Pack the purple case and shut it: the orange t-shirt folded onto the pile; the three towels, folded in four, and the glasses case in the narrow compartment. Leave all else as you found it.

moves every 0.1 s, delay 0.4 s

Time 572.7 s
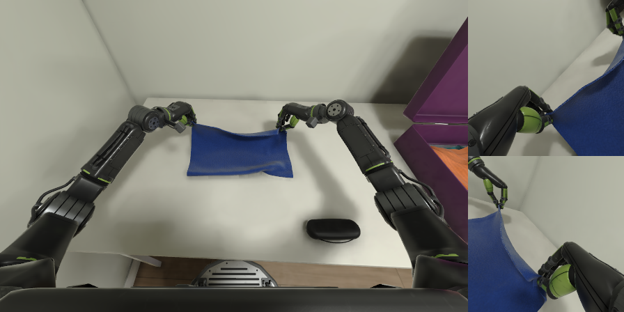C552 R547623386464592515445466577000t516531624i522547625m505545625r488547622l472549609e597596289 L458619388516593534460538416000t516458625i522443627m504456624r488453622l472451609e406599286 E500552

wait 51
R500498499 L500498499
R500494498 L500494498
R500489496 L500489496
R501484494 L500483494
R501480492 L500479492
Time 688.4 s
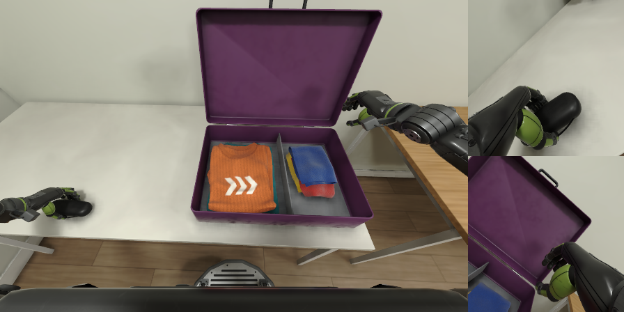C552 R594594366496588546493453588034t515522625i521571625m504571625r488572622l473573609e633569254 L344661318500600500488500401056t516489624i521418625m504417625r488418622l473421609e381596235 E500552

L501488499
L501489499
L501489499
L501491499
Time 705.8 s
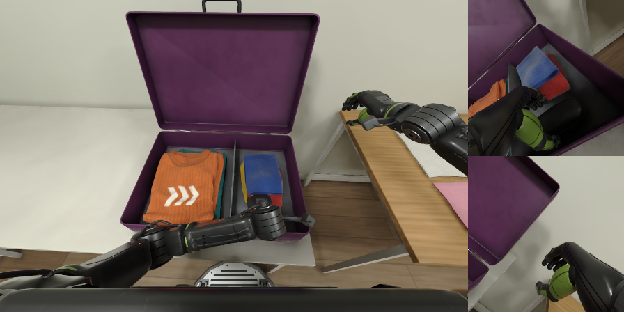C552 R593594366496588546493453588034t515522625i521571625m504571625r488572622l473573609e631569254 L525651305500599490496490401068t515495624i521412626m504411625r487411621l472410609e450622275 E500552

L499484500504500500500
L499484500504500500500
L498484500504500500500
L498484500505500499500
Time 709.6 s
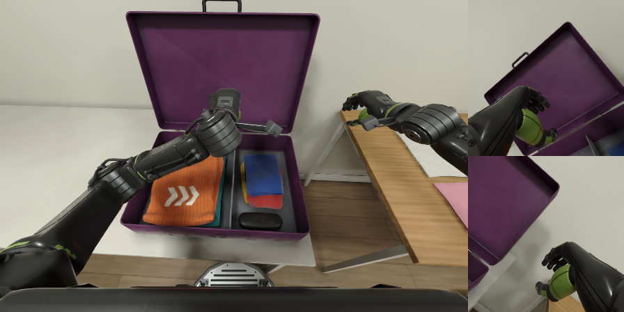C552 R594594365496588546493453588034t515522625i521571625m504571625r488572622l473573609e632568254 L500583356502584554496554416044t515483624i521424626m504423625r487423621l473421609e431593304 E500552

L490471526507500500500e495482507
L490471526507500500500e498483507
L491472526507500499500e499486506
L491471526507500499500
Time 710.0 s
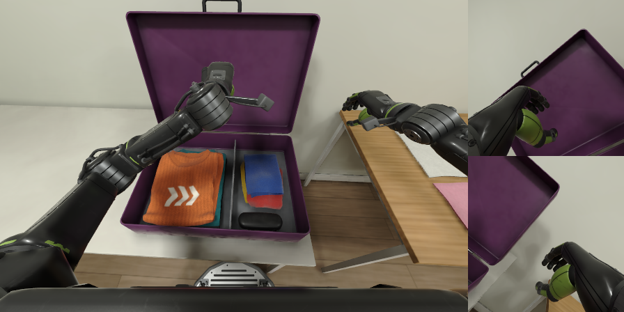C552 R594594365496588546493453588034t515522625i521571625m504571625r488572622l473573609e632568253 L496571367503579562497562422044t515483624i521424626m504423625r487423621l473421609e429588306 E500552

L491471526506500500500
L492473524506500500500
L493476521506500499500
L495482516505500499500
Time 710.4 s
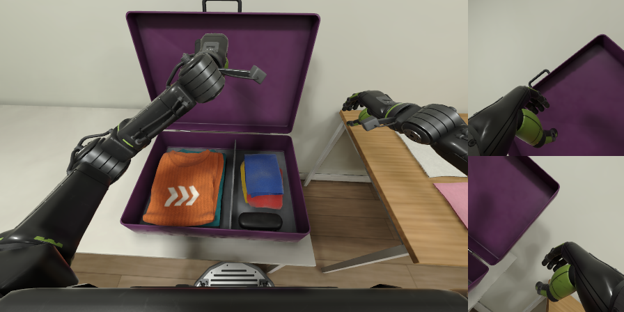C552 R594594365496589546493453588034t515522625i521571625m504571625r488572622l473573609e632568253 L493558380503572569497569428044t515483624i521424626m504423625r487423621l473421609e427580309 E500552

L496486511
L498492505502500500500
hold
hold
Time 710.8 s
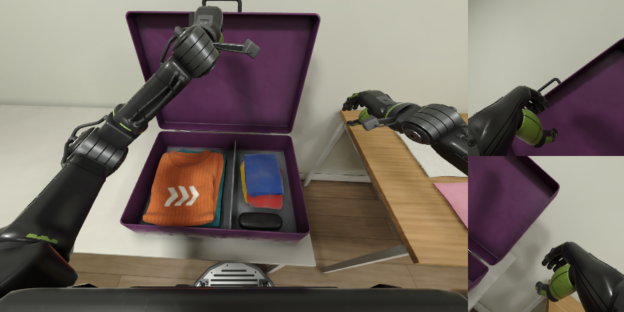C552 R594594365496588546493453588034t515522625i521571625m504571625r488572622l473573609e632568253 L489546392503566575497575434044t515483624i521424626m504423625r487423621l473421609e428575311 E500552

hold
E500498
E500483
E500460
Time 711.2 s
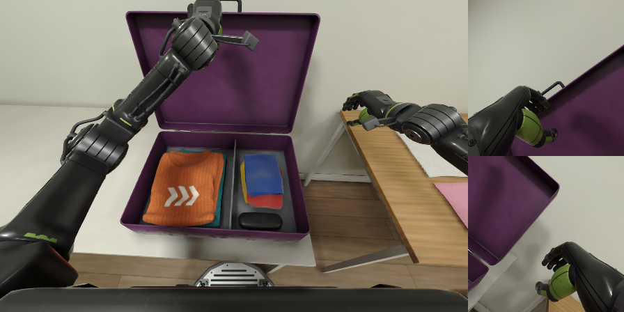C552 R594594365496588546493453588034t515522625i521571625m504571625r488572622l473573609e632568253 L489543394503564577497577436044t515483624i521424626m504423625r487423621l473421609e429573312 E500552

E500440
E500439
E500458
hold
hold
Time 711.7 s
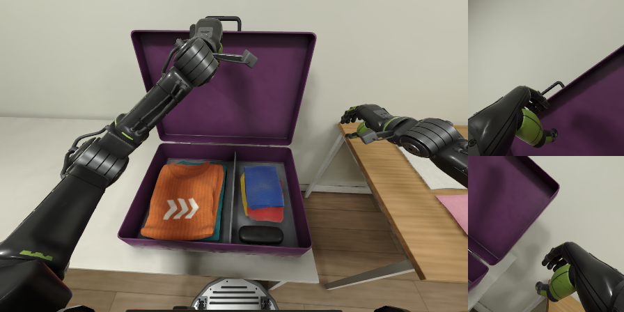C549 R594595365496588546493453588034t515522625i521571625m504571625r488572622l473573609e632569253 L489544393503564577497577436044t515483624i521424626m504423625r487423621l473421609e428574311 E500548

hold
hold
hold
hold
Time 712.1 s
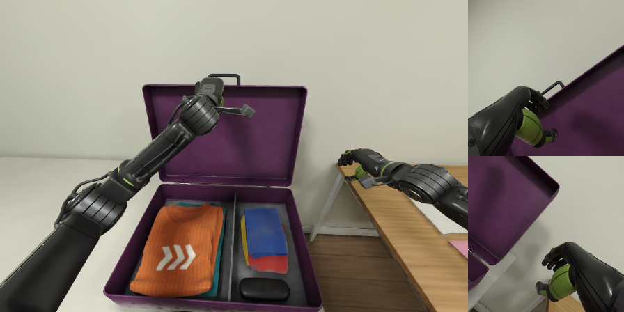C537 R593599362496588546493453588034t515522625i521571625m504571625r488572622l473573609e632573250 L489548391503564577497577436044t515483624i521424626m504423625r487423621l473421609e428578309 E500536

L499495501t500495500i500505500m500504501r500505500l500505500
L500491504499500500500
L501486508m500504500
L502484510499500500500t500493499i500504499
L502483513499500500500t500499500i500501500e510481506
L501484515
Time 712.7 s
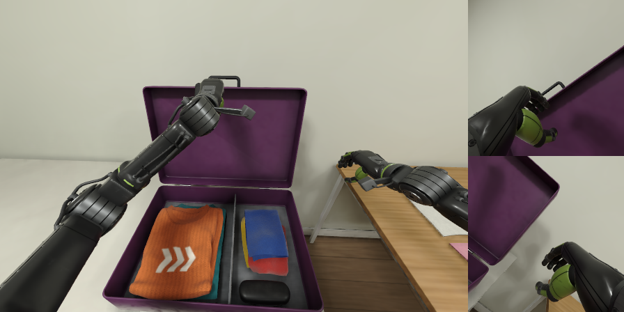C536 R593599362496588546493453588034t515522625i521571625m504571625r488572622l473573609e632573250 L489547392503564577497577436040t515481625i521426626m504425625r487426621l473424609e429578309 E500536

L501485516499500500500i500499500
L501488516498501500500i500499500
L501489517
L501491518499500499500
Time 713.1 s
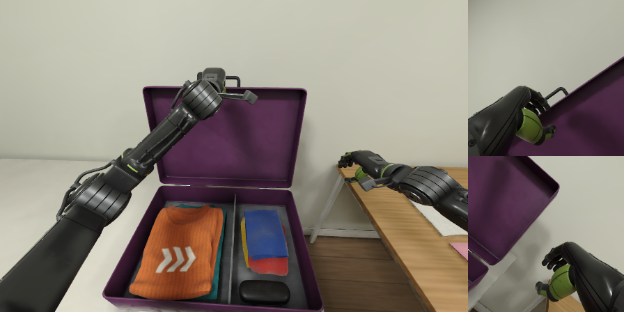C536 R593599362496588546493453588034t515522625i521571625m504571625r488572622l473573609e632573250 L490542397502566575497575434032t515476624i521430625m504428625r487428621l473426609e432572311 E500536

L500493518498499500500
L500494516
L500496513499500500500
L499497509
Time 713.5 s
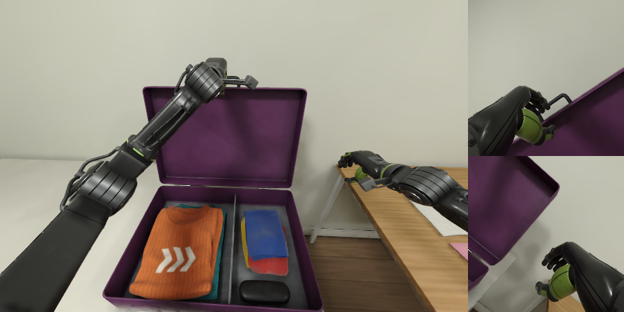C536 R593599362496588546493453588034t515522625i521571625m504571625r488572622l473573609e632573250 L491537405503568574497574432034t515477624i521429625m504428625r487428621l473426609e437565313 E500536

L499498504
hold
hold
hold
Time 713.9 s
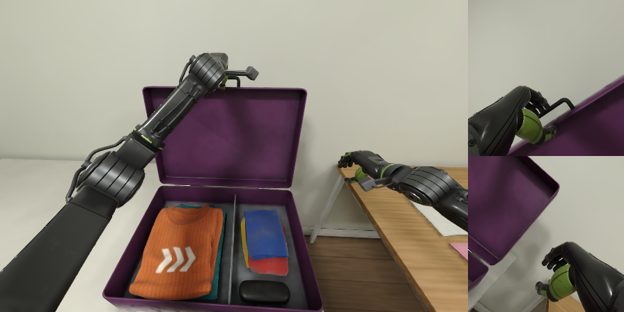C536 R593599362496588546493453588034t515522625i521571625m504571625r488572622l473573609e632573250 L492535412503570572497572430034t515477624i521429625m504428625r487428621l473426609e442560314 E500536

hold
L498498500t500497500i500502500r500504500l500504500
L499497502t501488498i500507499m500503500
L500496504t500496499i500503499m500501500
L500496505t501487497i500507498m500504499
L500497506t499505501i500499501m500502500
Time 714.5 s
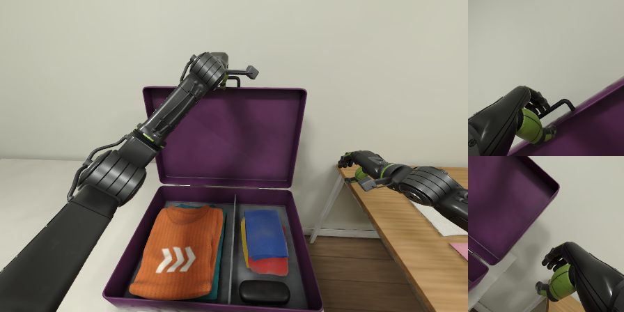C536 R593599362496588546493453588034t515522625i521571625m504571625r488572622l473573609e632573250 L492535413503569572497572431034t515477624i521429625m504428625r487428621l473426609e443559314 E500536

L500497507i500498501
L499498507t499508502
L499498507
L499499508
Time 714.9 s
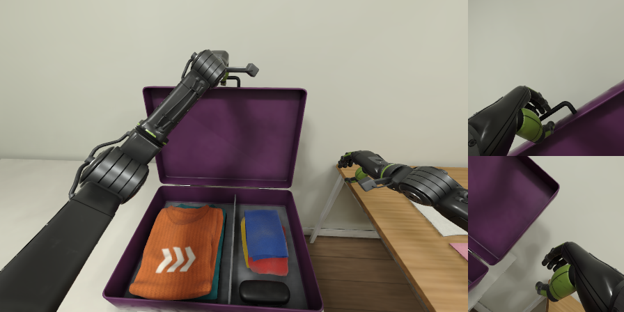C536 R593599362496588546493453588034t515522625i521571625m504571625r488572622l473573609e632573250 L492534415503569572497572431018t516467623i521435624m504431625r487432621l472430609e445557314 E500536

L499499508
L499500507
L499501506
L498502506
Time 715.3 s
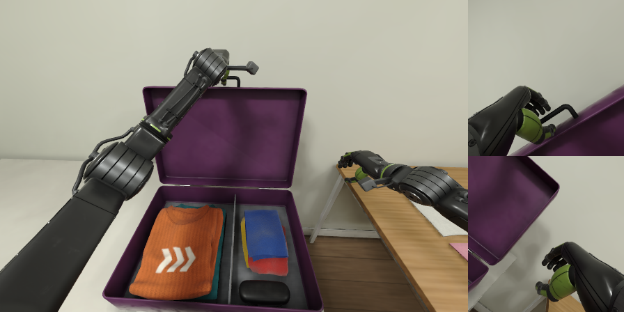C536 R593599362496588546493453588034t515522625i521571625m504571625r488572622l473573609e632573250 L493534419503570572497572431028t515474625i521432625m504432625r487432621l472430609e448554314 E500536

L498501505e506491499
L499501503e504490499
L498500502e504492499
hold
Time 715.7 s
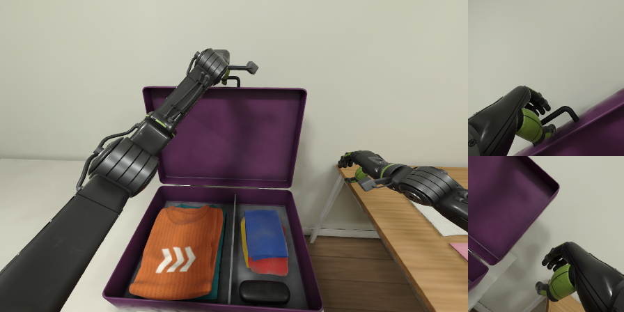C536 R593599362496588546493453588034t515522625i521571625m504571625r488572622l473573609e632573250 L493534423503570572497572430028t515475625i521432625m504432625r487432621l472430609e451552313 E500536

hold
L499500498
hold
Lt500493500i500505500m500505500r500505500l500505500
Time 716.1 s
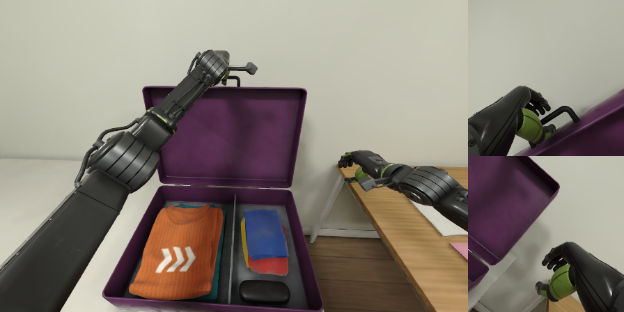C536 R593599362496589546493453588034t515522625i521571625m504571625r488572622l473573609e632573250 L492535425503570572497572430028t515475625i521432625m504432625r487432621l472430609e452549313 E500536

hold
L498500498t500494500i500505500m500505500r500505500l500505500
Li500505500m500505500r500505500l500505500
Lt500500499i500505500m500505500r500505500l500505500
Li500505500m500505500r500505500l500505500
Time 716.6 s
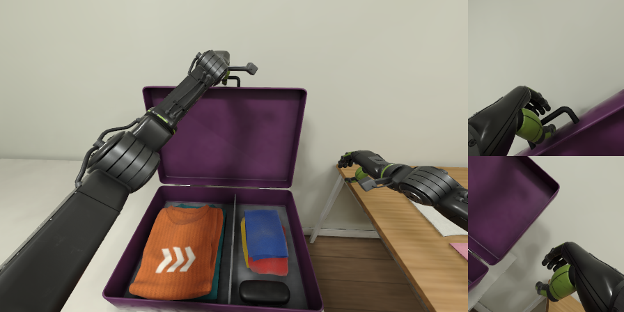C536 R593599362496588546493453588034t515522625i521571625m504571625r488572622l473573609e632573250 L493535426503569572497572431025t515473625i521433625m504433625r487433621l472431609e453549313 E500536

Li500505500m500505500r500505500l500505500
Li500505500m500505500r500505500l500505500
Lt500501500i500506500m500505500r500505500l500505500
Li500505500m500505500r500505500l500504500
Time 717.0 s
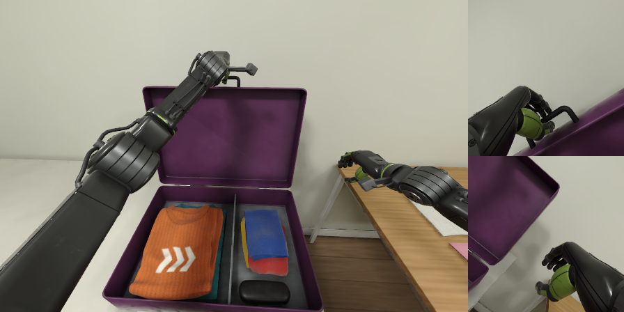C536 R593599362496588546493453588034t515522625i521571625m504571625r488572622l473573609e632573250 L493536426503569572497572431014t515468625i521440625m504440625r487440621l472438609e453549313 E500536

Lt501494499i500503498m500501499r500503500
Lt502484496i499507497m500503498
Lt503475492i499511495m500505497r501504498l500504500
Lt503475491i499511495r501505498
